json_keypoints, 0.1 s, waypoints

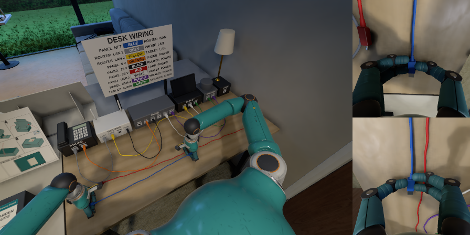R 385 -121 4, -1 -1 -100, 100 -2 -1, 8, tips 0 -14 129, 12 10 130, -12 12 130. L 393 378 3, 0 0 -100, -100 2 0, 10, tips 0 15 128, 12 -12 130, -12 -12 129. Base. Camera 35 150 754, 61 -33 -72, -49 -87 -1
{"right": {"points": [386.2, -120.3, 124.0, 371.3, -120.7, 4.1, 399.4, -121.2, 3.9], "thumb": [0.0, -14.5, 129.0], "index": [11.5, 9.7, 129.9], "middle": [-11.5, 11.8, 130.1]}, "left": {"points": [392.7, 377.9, 123.1, 377.8, 377.8, 3.1, 407.3, 377.3, 3.1], "thumb": [0.0, 14.8, 128.2], "index": [11.5, -11.8, 130.0], "middle": [-11.5, -11.8, 129.5]}, "base": [0.0, 0.0, 0.000]}

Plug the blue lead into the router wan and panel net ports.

{"right": {"points": [386.3, -120.8, 124.4, 375.5, -120.7, 4.5, 395.5, -120.9, 4.4], "thumb": [0.0, -3.7, 123.1], "index": [11.5, 1.7, 125.9], "middle": [-11.5, 0.9, 125.4]}, "left": {"points": [391.2, 378.3, 122.5, 381.9, 377.5, 2.4, 401.9, 377.1, 2.5], "thumb": [0.0, 1.4, 120.5], "index": [11.5, -0.7, 123.7], "middle": [-11.5, -1.8, 124.3]}, "base": [0.5, -0.2, 0.000]}
